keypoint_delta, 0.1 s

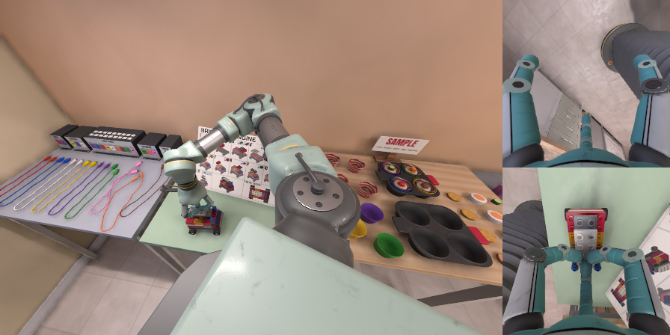R -193 557 332, 1 100 -1, 53 0 85, 6, tips 0 -15 131, 9 5 131, -8 4 131. L -408 297 -326, 0 100 0, 23 0 97, 142, tips 0 82 147, 71 -41 147, -71 -41 147. Base. Head -62 45. Camera 676, 0 71 71, 100 0 0

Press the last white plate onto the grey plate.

R496500500501500506494500495t500505498i496497497m503498497 L500500500 B500500500
